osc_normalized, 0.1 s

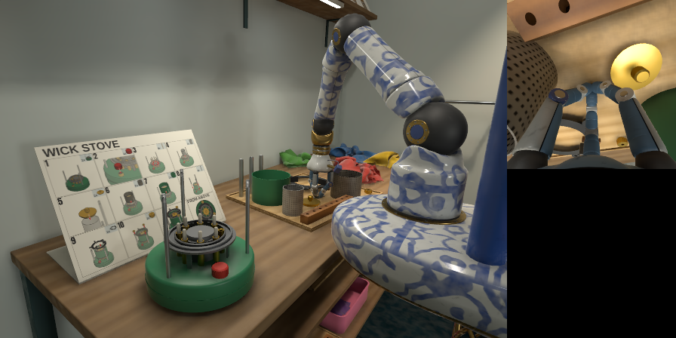R 435 -264 25, 0 0 -100, 80 60 0, 1, tips 0 -7 147, 8 3 147, -8 5 147. Base. Camera -51 717 394, 60 -76 -25, -78 -63 1

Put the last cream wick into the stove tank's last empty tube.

[0.018, -0.011, 0.000, -0.004, -0.007, -0.037, 1.00, 0.000, 0.000, 0.000, 0.000, 0.000, 0.000, 0.000, 0.000, 0.000, 0.000, 0.000, 0.000]
